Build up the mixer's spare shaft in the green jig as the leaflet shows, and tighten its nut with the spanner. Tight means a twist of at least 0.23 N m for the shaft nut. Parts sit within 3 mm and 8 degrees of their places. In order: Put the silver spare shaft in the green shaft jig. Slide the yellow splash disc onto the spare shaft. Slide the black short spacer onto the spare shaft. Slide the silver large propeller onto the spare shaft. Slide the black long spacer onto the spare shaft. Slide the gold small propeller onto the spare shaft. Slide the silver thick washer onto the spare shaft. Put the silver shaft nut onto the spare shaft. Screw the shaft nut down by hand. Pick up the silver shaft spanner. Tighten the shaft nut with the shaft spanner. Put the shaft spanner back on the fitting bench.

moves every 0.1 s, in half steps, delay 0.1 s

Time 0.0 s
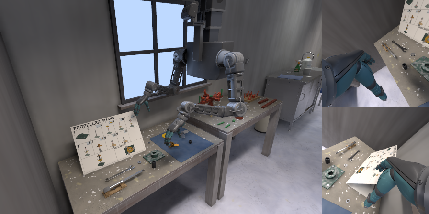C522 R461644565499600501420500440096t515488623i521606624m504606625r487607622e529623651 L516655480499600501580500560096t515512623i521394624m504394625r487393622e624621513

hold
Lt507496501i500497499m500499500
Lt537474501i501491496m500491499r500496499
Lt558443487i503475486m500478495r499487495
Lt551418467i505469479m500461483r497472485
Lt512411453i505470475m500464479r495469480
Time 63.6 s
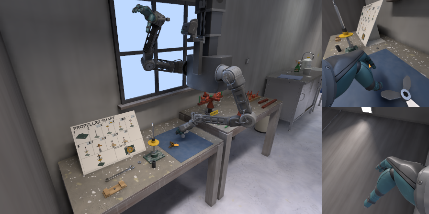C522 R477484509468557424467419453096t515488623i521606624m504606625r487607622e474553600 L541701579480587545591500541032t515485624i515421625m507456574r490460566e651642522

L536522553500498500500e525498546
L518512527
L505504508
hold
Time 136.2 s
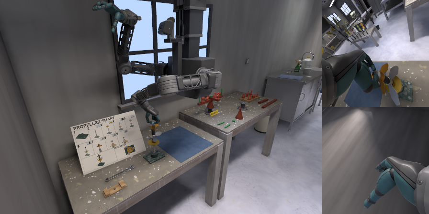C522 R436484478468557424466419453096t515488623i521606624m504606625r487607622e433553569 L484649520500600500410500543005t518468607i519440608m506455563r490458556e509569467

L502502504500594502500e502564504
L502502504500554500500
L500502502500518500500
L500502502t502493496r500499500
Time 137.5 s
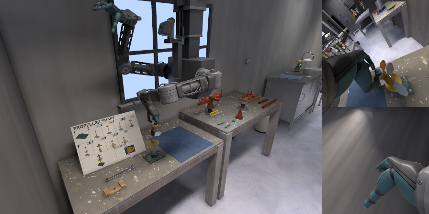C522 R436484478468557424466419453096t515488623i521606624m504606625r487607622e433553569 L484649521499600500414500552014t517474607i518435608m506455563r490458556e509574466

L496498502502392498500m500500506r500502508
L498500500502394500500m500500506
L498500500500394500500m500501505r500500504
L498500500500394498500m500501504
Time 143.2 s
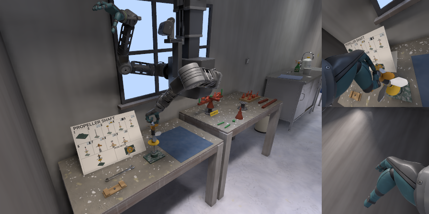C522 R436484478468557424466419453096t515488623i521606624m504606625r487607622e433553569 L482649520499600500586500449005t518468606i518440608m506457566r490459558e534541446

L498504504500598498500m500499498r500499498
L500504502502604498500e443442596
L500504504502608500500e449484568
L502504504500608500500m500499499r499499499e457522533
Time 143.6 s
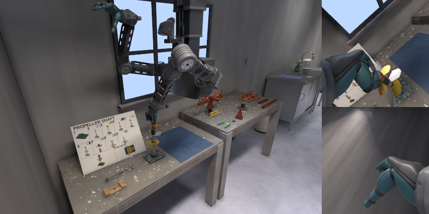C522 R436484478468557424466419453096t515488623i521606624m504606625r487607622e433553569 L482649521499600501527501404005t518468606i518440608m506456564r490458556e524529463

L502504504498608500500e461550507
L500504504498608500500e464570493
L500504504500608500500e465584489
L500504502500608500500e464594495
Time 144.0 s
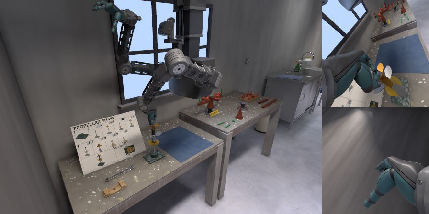C522 R436484478468557424466419453096t515488623i521606624m504606625r487607622e433553569 L483649521499600500449500414006t518468606i518440608m506455563r489457556e517541463

L500504502498608500500e466594504
L500504502498608502500e469594510
L500504502500608502500e468576526
L500504502500610502500e474564528
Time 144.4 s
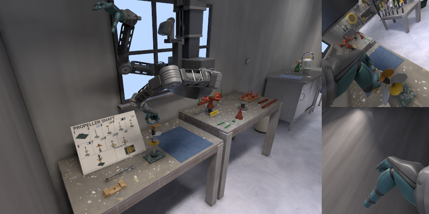C522 R436484478468557424466419453096t515488623i521606624m504606625r487607622e433553569 L483649521500600500402500479006t518468607i518440608m506455563r489457556e511559465

L500504502500610502500e480572523
Re500500500 L502504502500608500500e491584511
L502504502500608502500e500584506
L500504504500584502500e502554504
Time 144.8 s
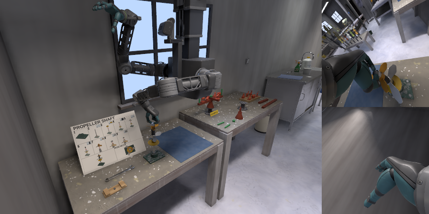C522 R436484478468557424466419453096t515488623i521606624m504606625r487607622e433553569 L484649520501600500418500557006t518468607i518440608m506455563r489457556e509575467

L500504504500540502500
hold
L502502504500500500500t499493496
L502502504
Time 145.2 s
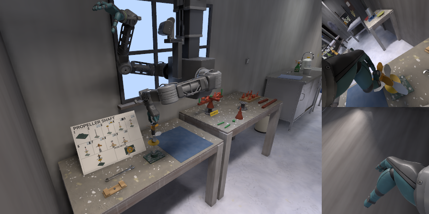C522 R436484478468557424466419453096t515488623i521606624m504606625r487607622e433553569 L484649520500600500437500578006t518468607i518440608m506455563r489457556e509577467

hold
hold
Lt499495497i501506497
Lt500498499i501502499
L500502502500490500500t500501500i500499500
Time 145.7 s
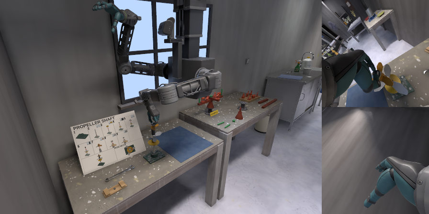C522 R436484478468557424466419453096t515488623i521606624m504606625r487607622e433553569 L484649520500600500437500578006t518468607i518440608m506455563r489457556e509577467

L500502502500474500500t500504501i499497500e500502500
L500504502502442500500t500506501i499495500e500484496
L500502502502412500500t500507502i499493500m500501505r500502504e503474490
L496498502500396500500t500502499i500496500m500500506r501501505
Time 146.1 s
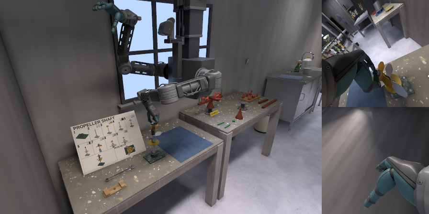C522 R436484478468557424466419453096t515488623i521606624m504606625r487607622e434553569 L484650521500600500416500555012t518472607i518436608m506455563r489457556e509574466

L496498502500392498500i500498500m500500506r500500507
L498500500502392498500m500500506r501501506
L498500498502394500500m500501505r500501505e551526440
L498500498502394500500
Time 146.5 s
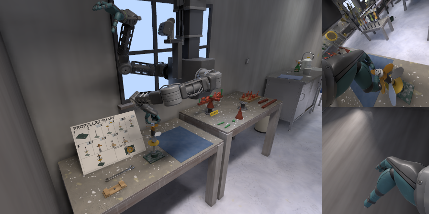C522 R436484478468557424466419453096t515488623i521606624m504606625r487607622e434553569 L483649521499600500405499469014t518473606i517433608m506456572r490459564e517579456

L498500500502394498500
L498500498500394498500m500500501r500500501
L498500498500394498500
L498500498502394500500t500499500
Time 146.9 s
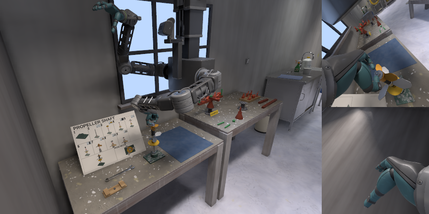C522 R436484478468557424466419453096t515488623i521606624m504606625r487607622e433553569 L482649521500600499447500415014t518473606i517433608m506456574r490459566e532580443

L498498498502396500500
L502498498502410500500e555464466
L500498500500424502500e525430482
L500500502500432500500e500404500
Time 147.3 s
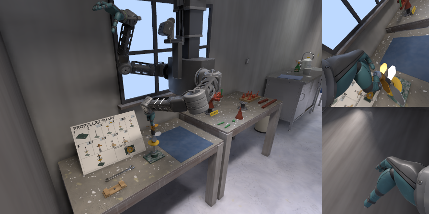C522 R436484478468557424466419453096t515488623i521606624m504606625r487607622e433553569 L482649521500600500517500401013t518473606i517433608m506456574r490459566e543571435

L500500502502450500500e491410507
L502498506504472500500e483428517
L505498516504484498500e452392551
L505502508500484498500e431348593
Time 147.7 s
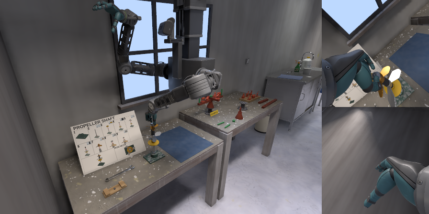C522 R436484478468557424466419453096t515488623i521606624m504606625r487607622e433553569 L482649521500600501547501412013t518473606i517433608m506456574r490459566e537551441

L502502496500482498500e435350620
L501502492500482500500e452390613
L496500494500480500500e473440572
L496500496498480500500e492478529
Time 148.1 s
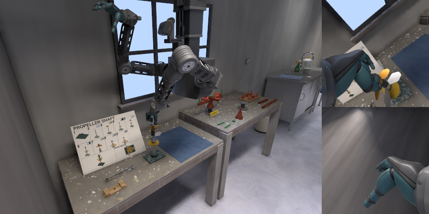C522 R436484478468557424466419453096t515488623i521606624m504606625r487607622e433553569 L482649521500600501560501420013t518473606i517433608m506456574r490459566e527527462

L498498498498482500500e499494508
L500500500500482500500e500498502
L500500500500482500500e498496506
L500502500500476500500e495492514
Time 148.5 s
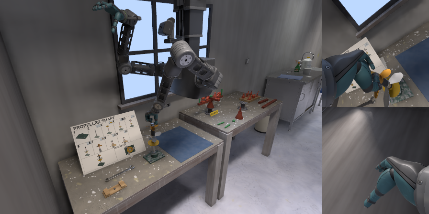C522 R436484478468557424466419453096t515488623i521606624m504606625r487607622e433553569 L482649520500600500569500428013t518473606i517433608m506456574r490459566e526525463

L500500500500454500500e488484533
L502500500500436498500
L500500498500424498500e476484554
L500500496500416500500e478508524
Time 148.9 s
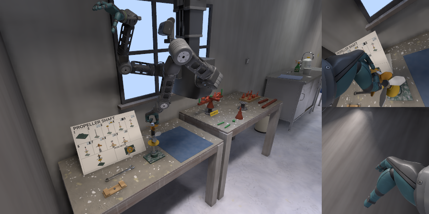C522 R436484478468557424466419453096t515488623i521606624m504606625r487607622e433553569 L482649520500600500591500458013t518473606i517433608m506456574r490459566e523522472

L500500496500408500500e479538488
L500500494500402500500e475576458
L500500494500396500500e470614442
L500500494500394498500e470648442
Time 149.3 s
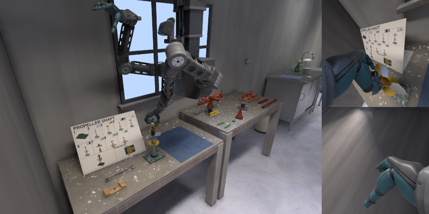C522 R436484478468557424466419453096t515488623i521606624m504606625r487607622e433553569 L482649519499600501597501526013t518473606i517433608m506456574r490459566e518537465

L502500494500392498500e475670456
L502502494498392498500e475650488
L500502494498400498500
L498500498498438500500
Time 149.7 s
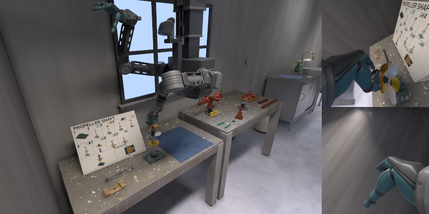C522 R436484478468557424466419453096t515488623i521606624m504606625r487607622e433553569 L483649519501600501550499587013t518473606i517433608m506456574r490459566e513566461

L498500500500476502500
L500500500500496502500
hold
hold
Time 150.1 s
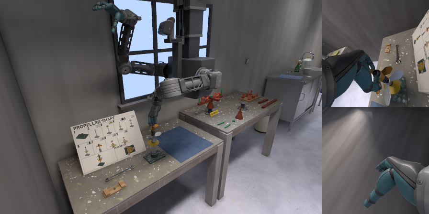C522 R436484478468557424466419453096t515488623i521606624m504606625r487607622e433553569 L483649519500600500532500595013t518473606i517433608m506456574r490459566e512568462

hold
L498502498500496500500t500495500i501505500
L498504498500494500500
L498502498500492500500i500505500
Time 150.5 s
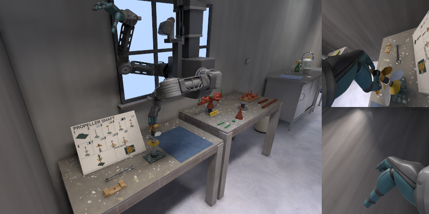C522 R436484478468557424466419453096t515488623i521606624m504606625r487607622e433553569 L483650518500600500530500595008t518469607i518437608m506456574r490459566e512569462

L498500500500492500500i500505500
Lt499504500i500505500
L500500500500506500500t500503499i500501499
L502500500500542500500t500498498i500502498m500500499r500500499
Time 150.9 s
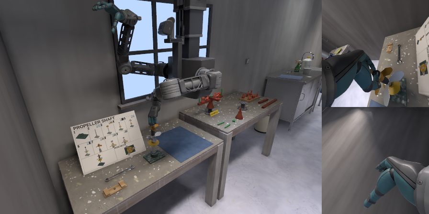C522 R436484478468557424466419453096t515488623i521606624m504606625r487607622e433553569 L483650518500600500528500596008t517471606i518441608m506456574r490459566e512569462

L502498502500580500500t501494498i501504497m500500497r500500497e522448472
L502498502500598500500t501493498i501506497e542470449
L500498502500602500500m500500497r500500497e564500426
L500498502500602502500t500493497i501508497m500500497r500500497
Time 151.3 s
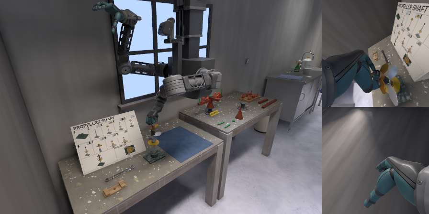C522 R436484478468557424466419453096t515488623i521606624m504606625r487607622e433553569 L483650519501600500587499550006t518468606i518440607m507456571r490459563e520564452

L500500502500602502500m500500497
L498500504500602502500t500493496i501509496m500500497r500500497e563448458
L500500504500602500500i502509496m500500497r500499497
L500502504500602500500e541432487
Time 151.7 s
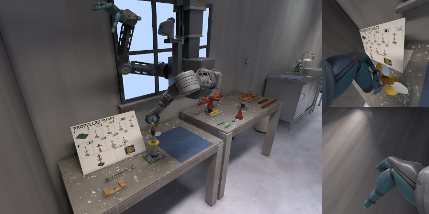C522 R436484478468557424466419453096t515488623i521606624m504606625r487607622e433553569 L483649520500600499599500485005t518468607i518440608m507456567r490459559e533554442

L500502504502602500500m500500497r500499497
L500502504502602500500e482400553
L498504504502600500500
L498504504500600500500m500499498r500499499
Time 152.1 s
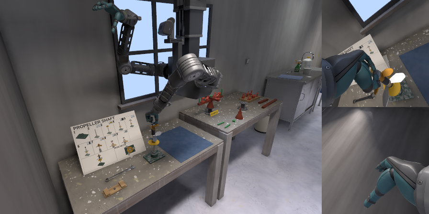C522 R436484478468557424466419453096t515488623i521606624m504606625r487607622e433553569 L482649520499600500561501421005t517468606i519440608m507456564r490458556e531534452

L500504504500602498500e443456590
L502504504500602498500e454500555
L502504504500602500500e462534519
L500504504500600500500e468556496
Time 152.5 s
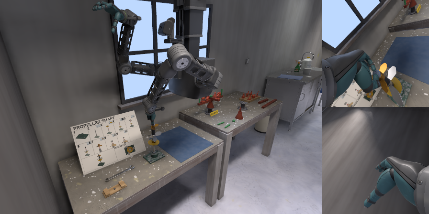C522 R436484478468557424466419453096t515488623i521606624m504606625r487607622e433553569 L483649521499600501490501401005t517468606i519440608m507455563r490457556e521531464

L500504504498600500500e469572488
L500504502498600500500e469584488
L500504502500600500500e468592494
L498504502500602502500e470596500
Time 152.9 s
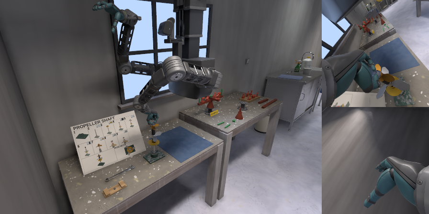C522 R436484478468557424466419453096t515488623i521606624m504606625r487607622e433553569 L483649521500600500418501443005t518468606i519440608m507455563r490457556e515548462

L498504502500602502500e471590510
L500504504500600502500e468558532
L502504504500600502500e471544536
L502504504500600502500e480564523
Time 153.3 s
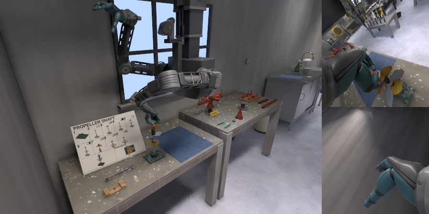C522 R436484478468557424466419453096t515488623i521606624m504606625r487607622e433553569 L483649521500600500400500506005t518468607i519440608m507455563r490457556e509561466

Re500502500 L502504502500600500500e491580511
L500504502500602502500e497586508
L500504504500594502500e502566504
L502504504500558502500e502534502
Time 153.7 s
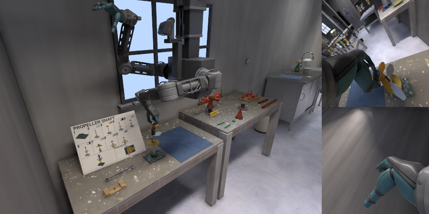C522 R436484478468557424466419453096t515488623i521606624m504606625r487607622e433553569 L484649520500600500430500571005t518468607i519440608m507455563r490457556e509576467

hold
hold
L500502506502500500500
hold
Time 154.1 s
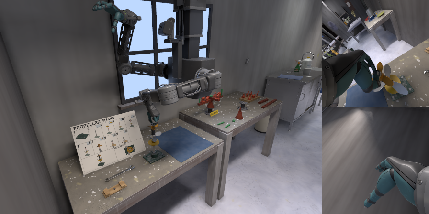C522 R436484478468557424466419453096t515488623i521606624m504606625r487607622e433553569 L484649520500600500437500578005t518468607i519440608m507455563r490457556e509578467

L500504504
hold
hold
Le496486506
Le491464509
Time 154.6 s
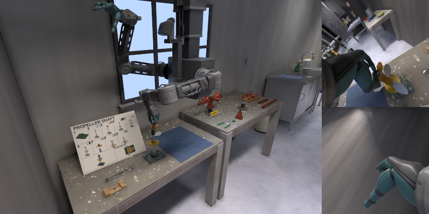C522 R436484478468557424466419453096t515488623i521606624m504606625r487607622e433553569 L484649521500600500437500578005t518468607i519440608m507455563r490457556e508576468

Lt501494497i501507497e491462511
L502502502t500497499i500503499e493470510
Lt500501500i500499500e496476506
L502502502500492500500t500503501i500497500
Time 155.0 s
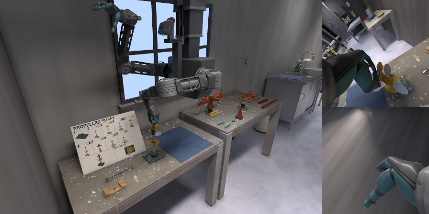C522 R436484478468557424466419453096t515488623i521606624m504606625r487607622e433553569 L484649520500600500437500578006t518468607i519440608m507455563r490457556e507569470

L500502502500480500500t500506501i500495500
L498502502502448500500t500506500i499493500m500501504r500501504
L498500502502416500500t500502499i499496500m500500506r500502506
L498500500500398498500i499498500m500500506r500503507
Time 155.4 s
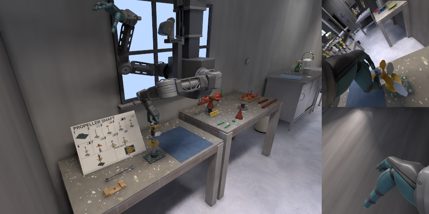C522 R436484478468557424466419453096t515488623i521606624m504606625r487607622e433553569 L484650521499600500413499550015t518474607i518433608m507456566r490458559e509572467

L498500502500394498500m500500506r500501505
L498500500500394498500m500501505r500500504
L498500500500394498500m500501504e544510443
L498500500502394500500r500500502
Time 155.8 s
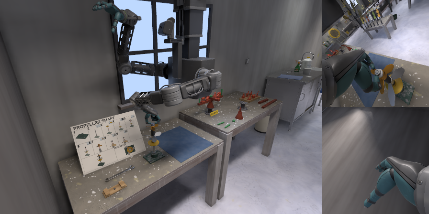C522 R436484478468557424466419453096t515488623i521606624m504606625r487607622e433553569 L483650521500600500404500473013t518473606i518433608m507456573r490460565e516577457

L496498498502394500500
L498500498500394500500
L498500498500394500500
L500500498502394500500
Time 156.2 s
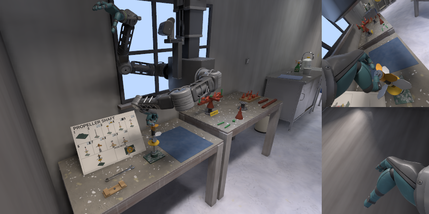C522 R436484478468557424466419453096t515488623i521606624m504606625r487607622e433553569 L482650521500600499452499412013t518473606i518433608m507457574r490460566e530577444

L500500496502394500500
L500498498502406500500e557462464
Re500498502 L500498502502420500500e525428484
L500500504502430500500e495388508
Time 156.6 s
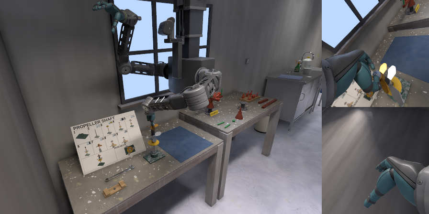C522 R436484478468557424466419453096t515488623i521606624m504606625r487607622e433553570 L482650521500600500521500402013t518473606i518433608m507457574r490460566e541568436

L502500502502448500500e480390525
L502498500502468500500e480416527
L502500506502480500500e469422542
L502500506500484498500e457400565
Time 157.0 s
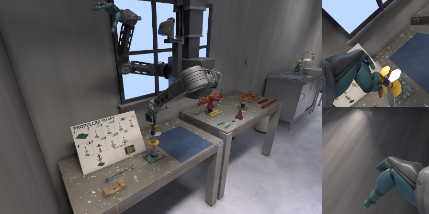C522 R436484478468557424466419453096t515488623i521606624m504606625r487607622e433553570 L482650521500600500548501412013t518473606i518433608m507457574r490460566e536547443

L504500504500484498500
L502500500500484498500
L498500496500482500500e473442572
L496500496500482502500e490476531
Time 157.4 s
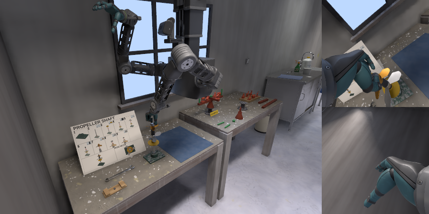C522 R436484478468557424466419453096t515488623i521606624m504606625r487607622e433553570 L482650521500600501559500419013t518473606i518433608m507457574r490460566e527527461

L498500498500482502500e497492510
L500500500500482500500e500498502
L500500500500482498500e500498504
L500502500500482498500e497496508
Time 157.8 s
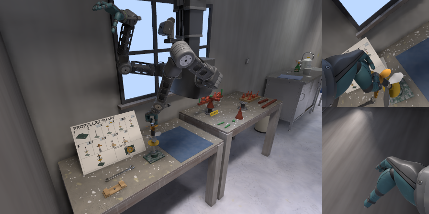C522 R436484478468557424466419453096t515488623i521606624m504606625r487607622e433553570 L482650520500600500569500428013t518473606i518433608m507457574r490460566e526526463

L502500500500466500500t499500500e492486524
L502500500500442500500e482476549
L502502498500426498500e476478558
L500502498500418498500e475498536
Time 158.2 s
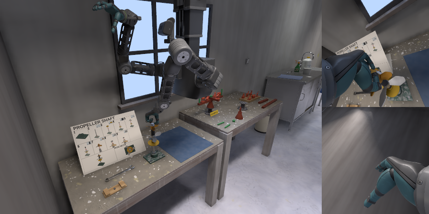C522 R436484478468557424466419453096t515488623i521606624m504606625r487607622e433553570 L482650520500600501591500459013t517473606i518433608m507457574r490460566e523522471

L498500496500410500500e478526500
L500500494500404500500e476562466
L502500494498398498500t501500500e474600444
L500500494498394498500e470636442
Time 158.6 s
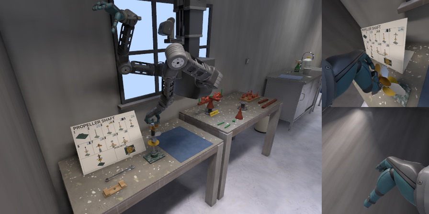C522 R436484478468557424466419453096t515488623i521606624m504606625r487607622e433553570 L482650519499600501596500528013t517473606i518433608m507457574r490460566e518535466

L500500494500392498500e476664446
L501500492500392500500e476648478
L500502494500392500500e473606512
L498500500498420500500
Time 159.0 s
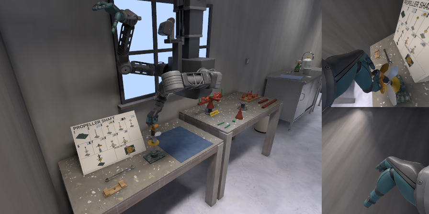C522 R436484478468557424466419453096t515488623i521606624m504606625r487607622e433553569 L483650518500600501547499588013t518473606i518433608m507457574r490460566e513564461

L498500500498464500500
hold
L500502498
L500502500500500500500
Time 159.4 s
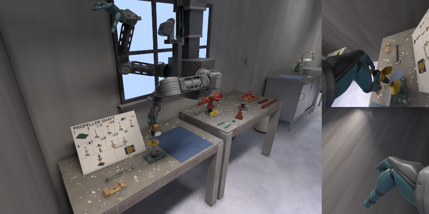C522 R436484478468557424466419453096t515488623i521606624m504606625r487607622e434553569 L483650518500600500533500595013t518473606i518433608m507457574r490460566e511567462

L500500500
Lt500495500i500505500
L498500500500496500500
L498502500500492500500i500505500
L500502500500492500500t500498500i501505500
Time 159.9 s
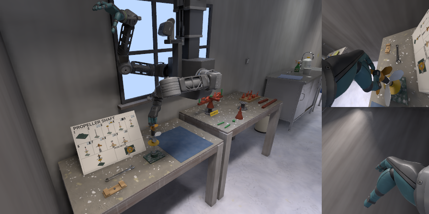C522 R436484478468557424466419453096t515488623i521606624m504606625r487607622e434553569 L483650518500600500530500595007t518469607i518437608m507457574r490460566e511567463

L500500500500494500500t500499500i501505500
L500498500500496500500t500503500i500501500
L500500502500508500500t500499498i500502498r500500499
L500500502500546500500t501495497i501504497m500500497r500500497
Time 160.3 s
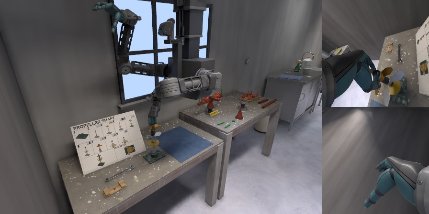C522 R436484478468557424466419453096t515488623i521606624m504606625r487607622e434553569 L483650518500600500527500596007t518470607i518440608m507457574r490460566e511568463

L500500500500582500500t500493497i501507496
L502500500500600502500m500500497r500500497e549488437
L500500502500602502500t500493497i501509496m500500497r500500497e561500428
L500500504500602502500m500500497
